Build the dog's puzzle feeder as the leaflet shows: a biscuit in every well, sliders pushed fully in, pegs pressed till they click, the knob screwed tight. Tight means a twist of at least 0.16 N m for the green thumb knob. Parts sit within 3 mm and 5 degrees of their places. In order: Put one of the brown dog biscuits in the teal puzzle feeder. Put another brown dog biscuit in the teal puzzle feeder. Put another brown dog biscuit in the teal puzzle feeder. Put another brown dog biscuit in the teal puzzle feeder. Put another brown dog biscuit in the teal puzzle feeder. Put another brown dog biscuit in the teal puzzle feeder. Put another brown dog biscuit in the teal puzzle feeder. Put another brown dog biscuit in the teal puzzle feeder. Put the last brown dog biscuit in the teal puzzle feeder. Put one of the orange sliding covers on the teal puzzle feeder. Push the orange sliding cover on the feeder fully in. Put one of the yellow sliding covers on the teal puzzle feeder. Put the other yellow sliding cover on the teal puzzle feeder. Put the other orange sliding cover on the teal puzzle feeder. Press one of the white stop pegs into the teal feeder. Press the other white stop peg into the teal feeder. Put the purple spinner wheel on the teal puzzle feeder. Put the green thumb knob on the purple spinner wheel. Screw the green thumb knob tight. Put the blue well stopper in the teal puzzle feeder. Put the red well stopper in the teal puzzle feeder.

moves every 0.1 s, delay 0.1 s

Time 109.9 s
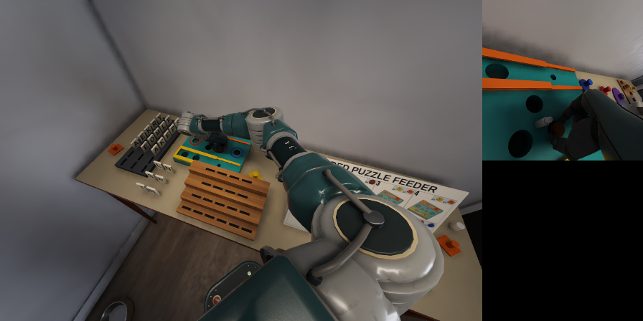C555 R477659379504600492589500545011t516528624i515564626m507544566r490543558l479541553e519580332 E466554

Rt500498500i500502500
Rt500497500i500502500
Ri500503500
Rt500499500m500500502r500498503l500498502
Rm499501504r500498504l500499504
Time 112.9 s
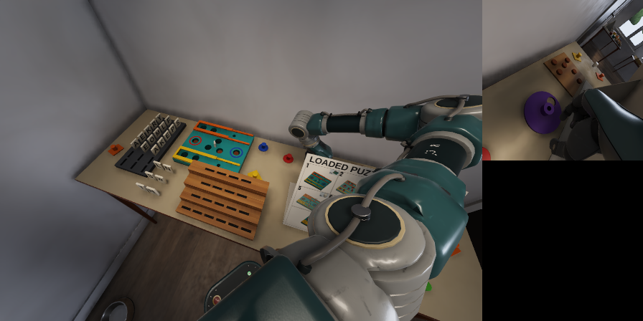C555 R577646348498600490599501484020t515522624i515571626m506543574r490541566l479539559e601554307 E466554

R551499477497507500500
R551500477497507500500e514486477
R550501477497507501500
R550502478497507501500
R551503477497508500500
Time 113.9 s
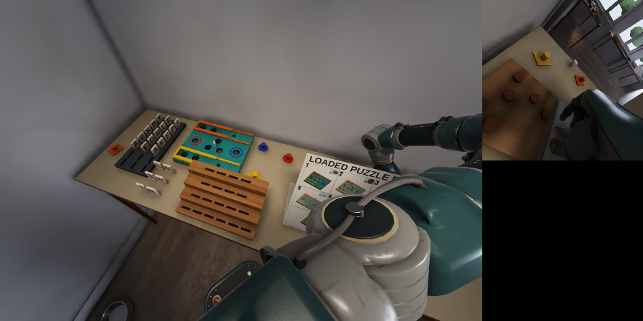C555 R634650324490598481590501456020t515522624i515571626m506543574r490541566l479539559e611540288 E466554

R517507492498502500500e498508507
R507505496
hold
hold
hold
hold
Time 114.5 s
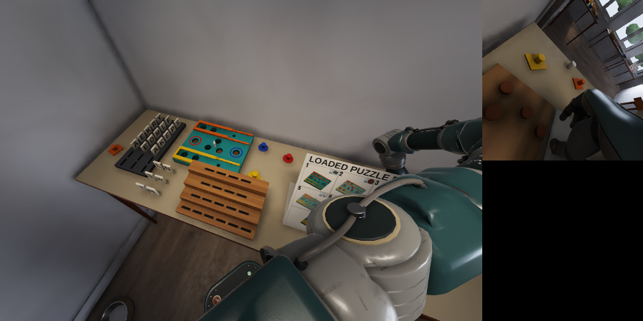C555 R641652321489597479589500453020t515522624i515571626m506543574r490541566l479539559e611541289 E466554

hold
R498499500
hold
hold
R499500500
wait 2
R499505500
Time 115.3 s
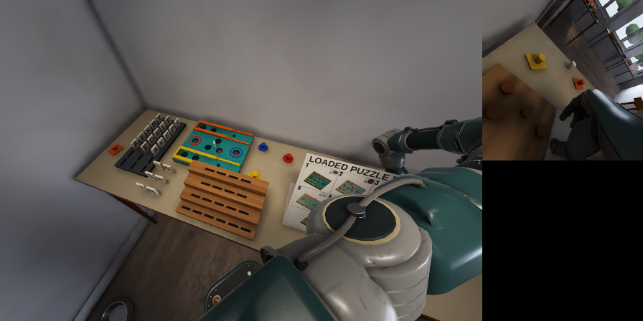C555 R641652321489597479589500453020t515522624i515571626m506543574r490541566l479539559e611542289 E466554

R499511500499501501500
R499516501
R499518501
R499517500
R499514500
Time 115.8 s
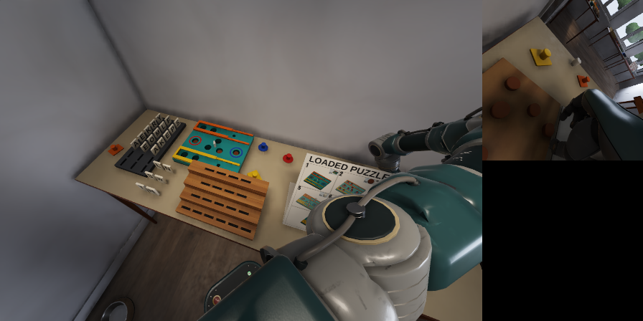C555 R641659322488597478588500453020t515522624i515571626m506543574r490541566l479539559e609546294 E466554

R499512500499500500500
R499510499
R499505499
hold
Rt500503500i500497500
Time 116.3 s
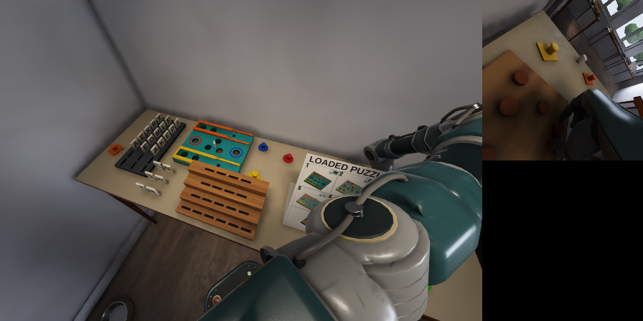C555 R641665322488597477588500453020t515522624i515571626m506543574r490541566l479539559e606550299 E465554

Rt500505500i500495500
Ri500494500
Rt500504500i500494500
Rt500504500i500493499
Rt500504500i501493499
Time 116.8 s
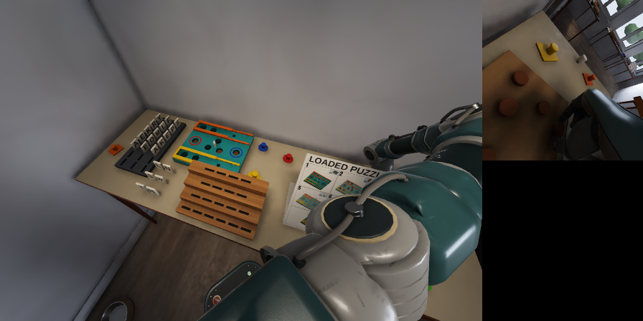C555 R641665322488597477588500453013t515527624i515567626m506543574r490541566l479539559e606550299 E466554

Rt499501500i500495500
Rt500503499i501495499
Rt500508498i501491497m500500497r500500498l500500498
Rt501512497i502488496r500500497
Rm500500497l501500497
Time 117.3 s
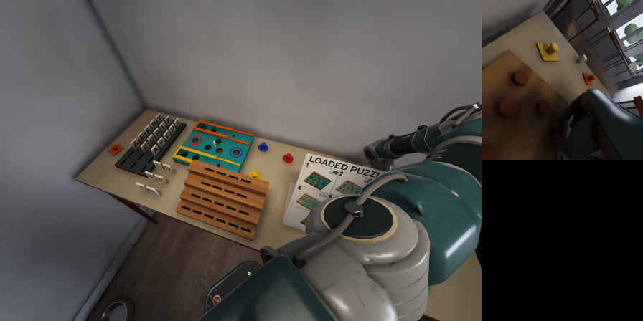C555 R641665322488597477588500453010t515529624i515563626m506543573r490541565l479539559e606550299 E466554

Rt502512497m500500497r500500497
Rm500500497r500500497l501501497
Rm500500497
Rm500500497r500500497l500500498
R498499499t501510497m500500497l500500498
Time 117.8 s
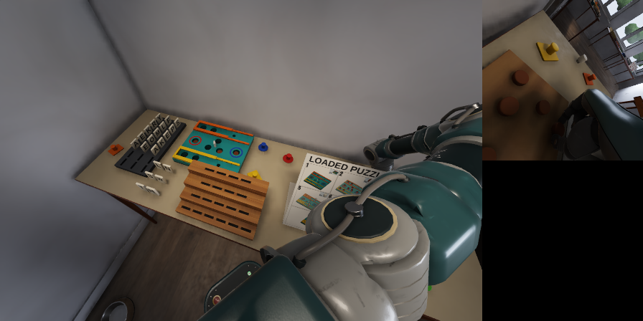C555 R641665322488597477588500453009t515529624i515563625m506544568r491540560l479540555e606550299 E466554

R496493500t501509498i501491498m500500497r499501497l500500498
R492486502500499500500t501507498i501493498m500500497l500501498
R481479506500496500500t500504499i500496499m500501499r499502499l500501499
R468476512500491500500m500501501r500501501l500501501
R459474516500487500500m500500503r500500502l500500502
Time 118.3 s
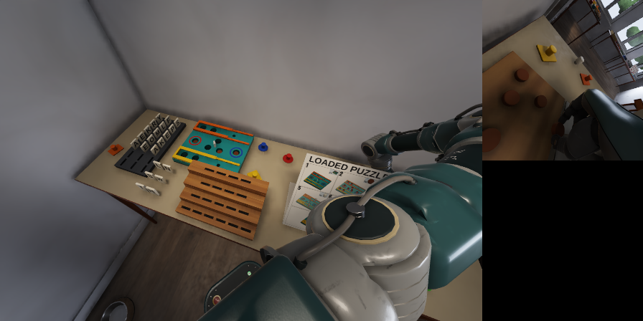C555 R635658324489597477590500457010t515529624i515563626m506544564r490542557l479541552e608546295 E465554

R454474518500484500500t501505499r500500502
R452476519500482500500
R451479519500481500500i501495499m500500501r500500501l501500501
R450483519499482500500t501506499i501494499e498508506
R449486520499483500500t500506499
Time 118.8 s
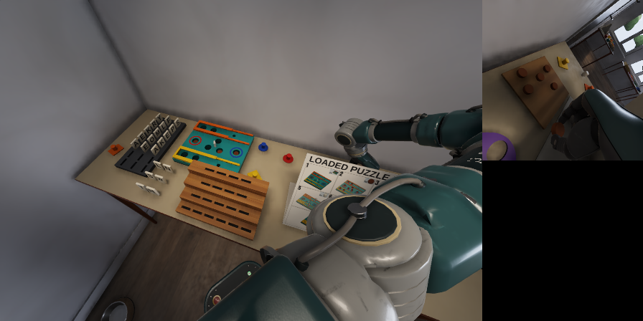C555 R613647333496597475599500484010t516529624i515564626m506544567r490542559l478541554e610542292 E466554

R447489520500485500500i501493498m500500499r500500499l500500499
R447491519500487500500
R447493520500488500500
R447495519500488500500t500504499i500496499
R447497519500487501500m500500501r500500501l501500501
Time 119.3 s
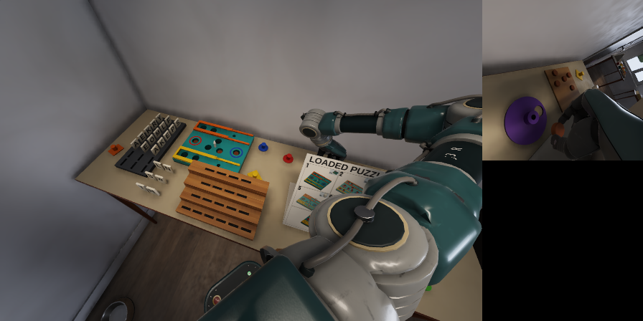C555 R586641344503597474599500511010t516529625i515563625m506544566r490541559l478541553e605549301 E466554

R447497519500487501500t500505499
R447498519500486500500
R447499518500486500500
R447500518500485500500
R448500518500485500500e468513525
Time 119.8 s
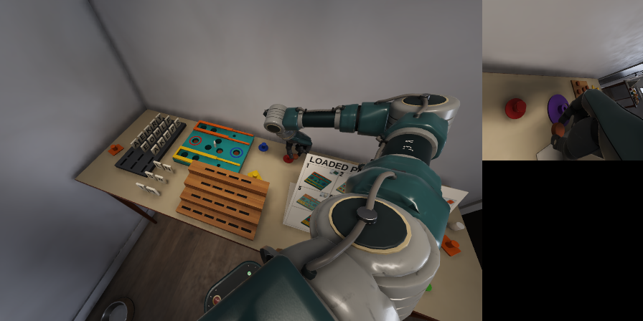C555 R555640356510596476592500539010t515529625i515564626m507544567r490542560l479541554e593559315 E466554

R448501518501484500500e466511524
R448500518501484500500
R448500518500484500500
R447500518501484501500
R447501518501484501500
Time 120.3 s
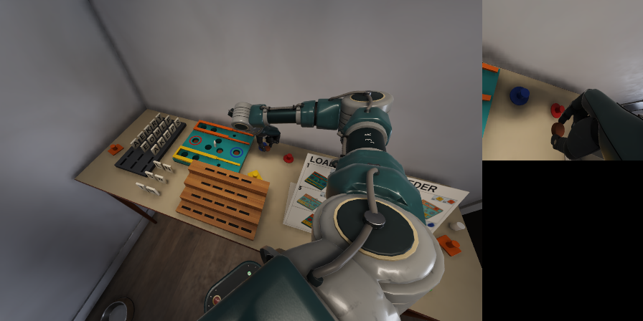C555 R527640367517596479577500564010t515529625i515564626m507544567r490542560l479541554e574565328 E465554

R448500518500484500500
R448500518501485500500e458503513
R448500518501485500500
R448500517501485500500t501506499i501495499
R448501517501486501500t501507498i501494498
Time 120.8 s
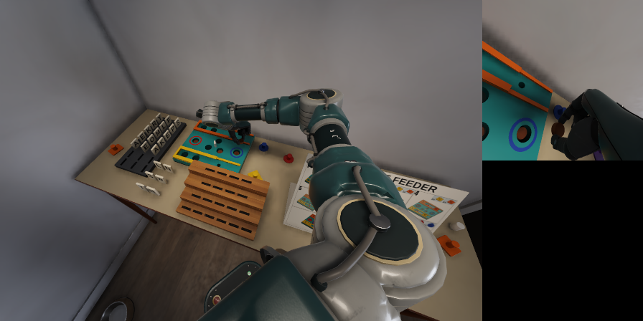C555 R501641376522596485557500582010t515529625i515564626m507544567r490542560l479541554e552569335 E465554

R448502517501487501500t501506498r500500499l500500499
R448503516500489500500m500500499e452503500
R448505515e444503496
R450507514501500501500
R459511508501505501500
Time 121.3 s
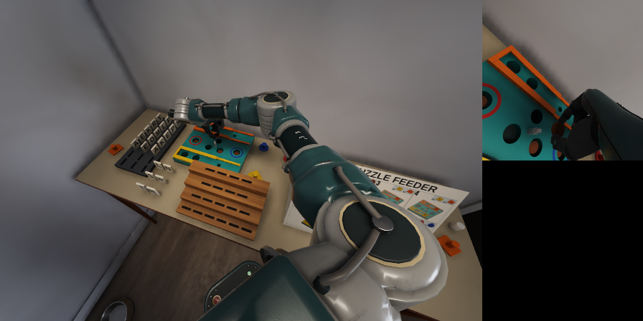C555 R473642386524596489539501592010t516529624i515563625m507544566r490541559l479541554e525571336 E465554

R471515501501510500500
R487521492501511500500
R499525485501510501500
R504524487501506501500t500505499i501495499
R502519492t500504499i501496499m500500501
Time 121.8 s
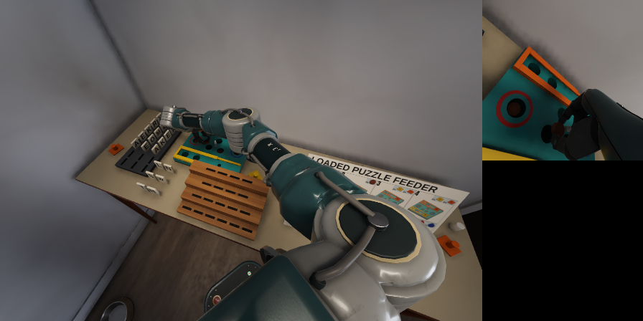C555 R461652386522597486552500585009t516529624i515563625m507544566r490541559l479541554e505578328 E466554

R500511495t500505499r500500501l500500501
Ri500496499
Rm500500501
hold
hold
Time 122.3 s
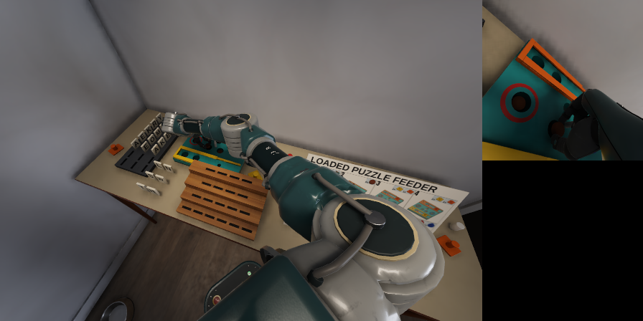C555 R461658384521597486554500584010t516529624i515564625m507544567r490541560l478541554e503581326 E466554

hold
R501499498
R501498498
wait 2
R500499498
hold
R501501498
R502504499500501500500
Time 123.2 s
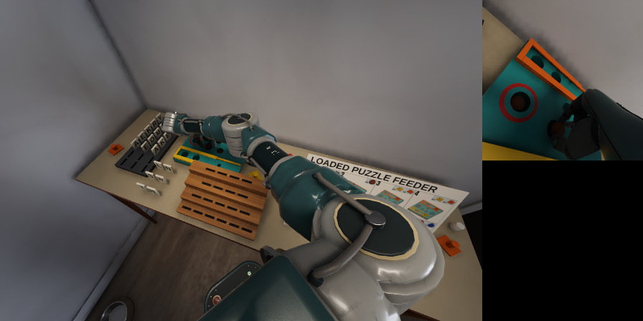C555 R461657384521597486554500584010t516529624i515564625m507543568r490541560l478541554e504581327 E466554

R502504499t500502500i500497500
Rt501500500i500499500
Rt500499500i500501500
Rt500498500i500502500
R500499499t500498500i500503500
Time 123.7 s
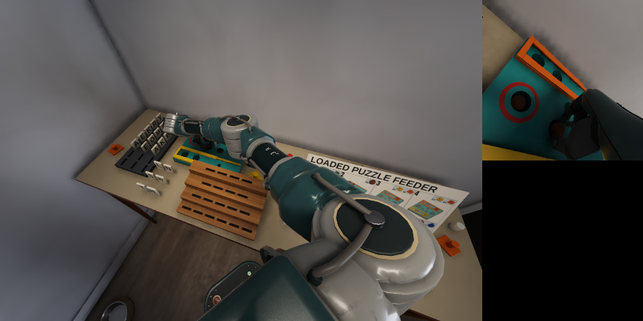C555 R461659384521597486555500584011t516528624i515565626m507543568r490541560l478541554e503581326 E466554

hold
R500499498t500499500m500500502r500500502l500500502
Rt499499500r500498503l501498503
R501494498m500500502r500499504
R501486499m500500502r500499503l501499503
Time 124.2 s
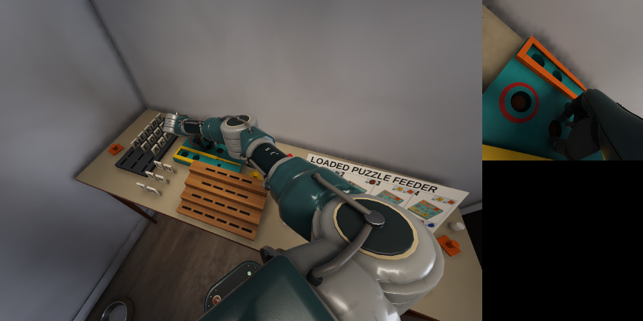C555 R461659384521597486555500584015t516526624i515568626m507543569r490540563l479539557e503581326 E465554

R503476502500498500500t500496500i500503500m500500502
R507467505500495500500m500500502r500500502e517481515
R515464506500493500500m499500502
R523469503500491500500t500499500m499500502
R534477497500491500500m500500502
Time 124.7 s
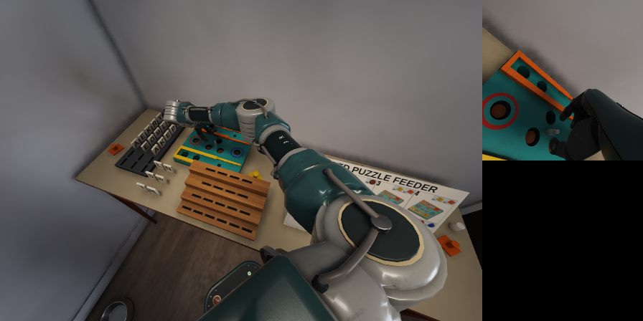C555 R466644387522597488548500588020t515522624i515571626m506543572r490540566l479539559e513574332 E466554

R545485490500493500500
R551491486500499500500
R553495485499506500500
R552498484499511499500e543495497
R552500483499514499500e539495495
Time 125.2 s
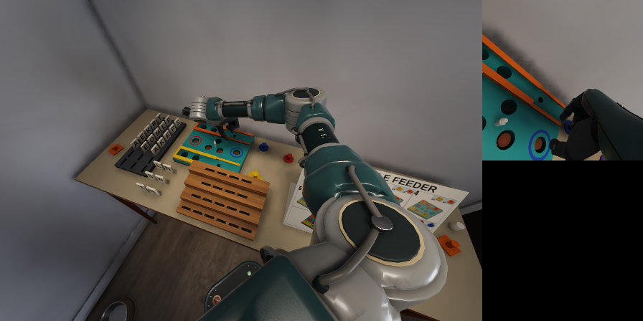C555 R491638382522597488546500589020t515522624i515571626m507543574r490540566l479539559e542569336 E465554

R552500483500515500500e540496492
R553501482500515500500e539497490
R553502482499516500500
R553502482499516499500
R553502483500516499500
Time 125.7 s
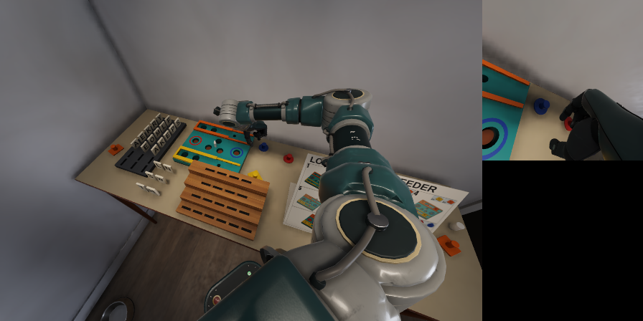C555 R520639373518597482569500572020t515522624i515571626m507543574r490540566l479539559e565567332 E466554

R553502482500517500500
R553502482500517500500
R552502483500516500500
R552502482499516500500
R553502482499516499500
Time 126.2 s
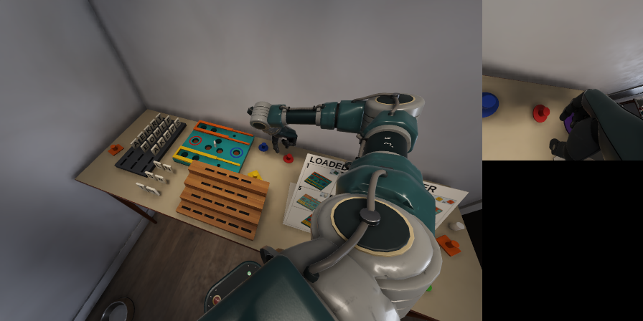C555 R546641364513597478586500551020t515522624i515571626m507543574r490540566l479539559e584563322 E466554

R553502482501515500500
R553502481503514501500
R552502480505513501500
R552502479505513501500
R551503479505513501500
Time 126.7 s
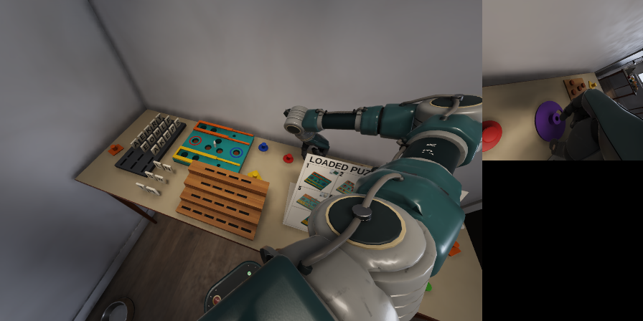C555 R574642355505598479597500525020t515522624i515571626m507543574r490540566l479539559e600555308 E466554

R550503480505515500500
R547503481505516500500e515487477
R542503482505517500500
R538503483506518500500
R536503483505519499500
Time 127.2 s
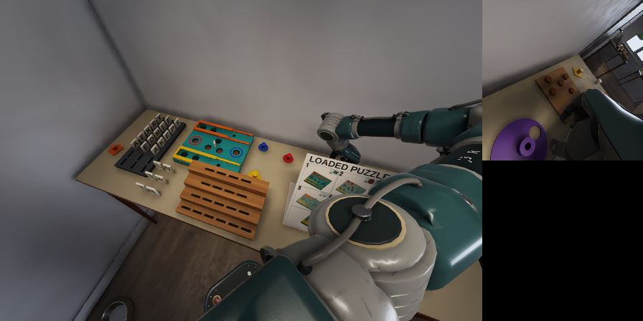C555 R602645345499599489600500493020t515522624i515571626m507543574r490540566l479539559e608546295 E465554

R534503483505519499500
R533503483505518498500
R532503484505518498500
R532504483505518498500
R532504483505519497500
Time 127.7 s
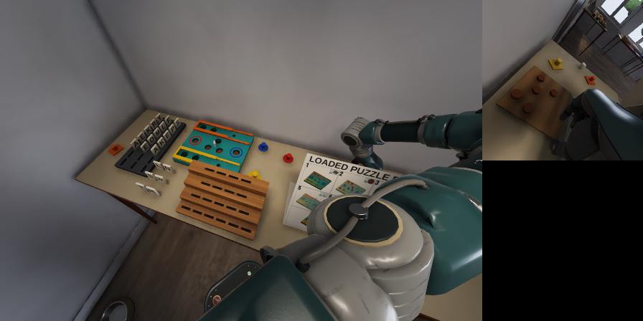C555 R619647337499600498593500462020t515522624i515571626m507543574r490540566l479539559e611541289 E466554

R533504482504519497500e502501496
R534505482504518497500e502503496
R535506482504517497500
R531506484504514496500
R521507488504510496500
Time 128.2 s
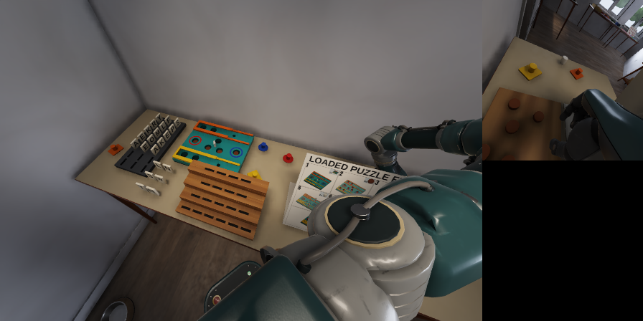C555 R640650328506600506572500431020t515522624i515571626m507543574r490540566l479539559e612541287 E466554

R511506493503506497500
R504503497
hold
hold
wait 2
R498499500
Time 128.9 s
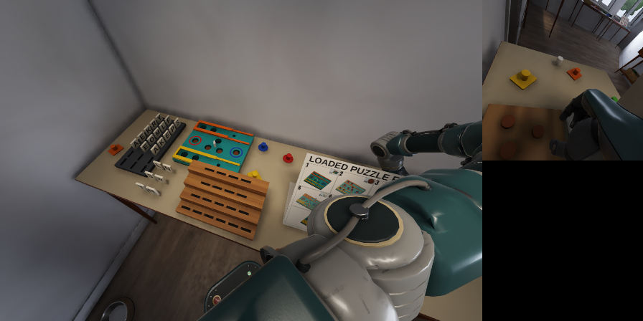C555 R645652326510599509567500426020t515522624i515571626m507543574r490540566l479539559e612541287 E466554

R497500500
R497500500
hold
hold
R502504503
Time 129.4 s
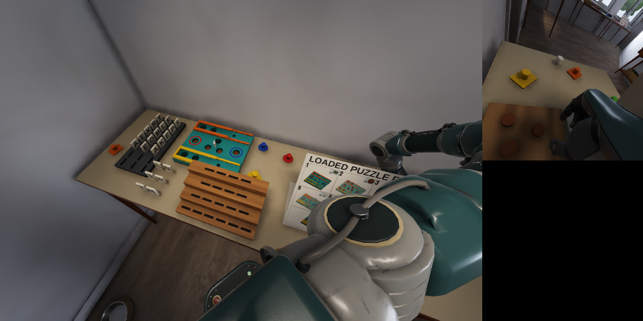C555 R644652326510599509567500426020t515522624i515571626m507543574r490540566l479539559e612542287 E466554

R505509506
R507514508501500499500
R508516508
R506516506
R503514504501500499500
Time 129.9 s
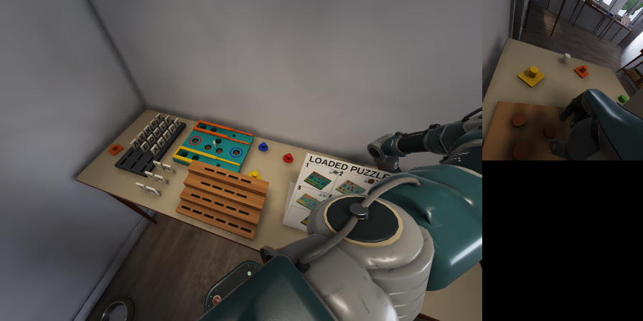C555 R648659330511599510567500426020t515522624i515571626m507543574r490540566l479539559e609546293 E466554

R501512501
R500509499
R499505500
R499501499500500499500
hold
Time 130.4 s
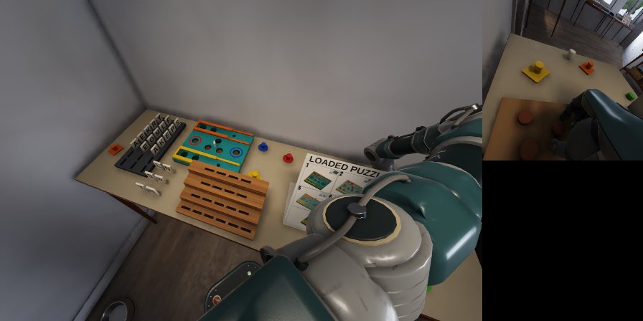C555 R649665330512599511567500426020t515522624i515571626m507543574r490540566l479539559e606550299 E466554

Rt500503500i500496500
Rt500505500i500493500
Rt500505500
Rt500504500i500493499
Rt500504500i501493500
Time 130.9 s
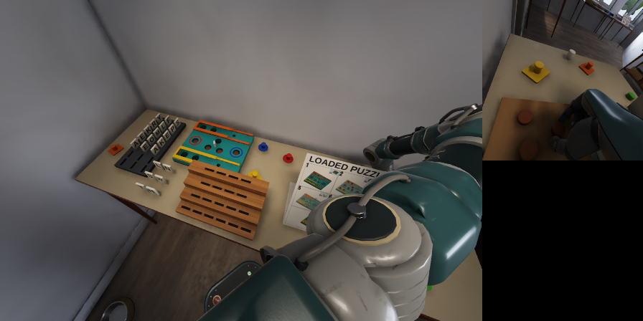C555 R648665330512599511567500426012t515527624i515565626m507543574r490540566l479539559e606550299 E466554

Rt499501500i500496500
Rt500504499i500496499
Rt501509498i501492497m500500498r500500498l500501498
Rt501512497i502489496m500500497r500500497l500500497
Rm500500497
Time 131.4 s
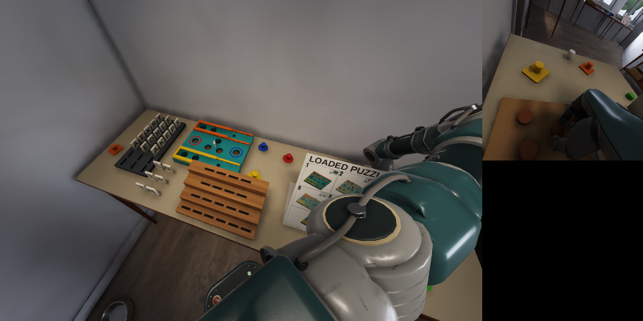C555 R648665330512599511567500426010t515527624i515562626m507543573r490540565l479539558e606550299 E466554

Rt501513497i502488497m500500497r500500497l501500498
Rm500500497r500500497l501501498
Rm500500497l501501498
R498498499t501511497i501489496m500500497r500500497l500500498
R497492500t501510498i501490497m500500497l500500498
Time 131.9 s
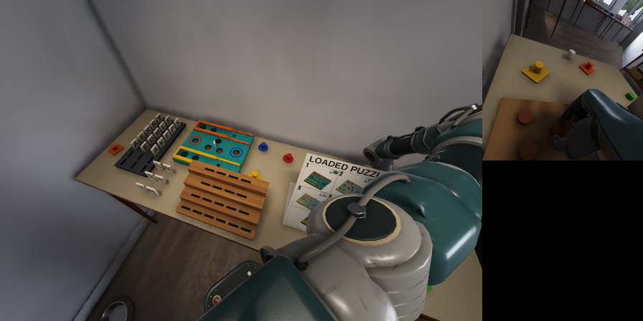C555 R648665330512599511567500426010t515528624i516562626m507544568r491540561l479540555e606550299 E466554

R493484501501499500500t501509498i501492497m500500497r500501497l500500498
R482477505501495500500t500508498m500500497l500501498
R471473511500491500500i501493498m500501498r499501499
R464471515500486500500r499502499l500501500
R462471516500483500500t501507498i501493498m500501500r499502500
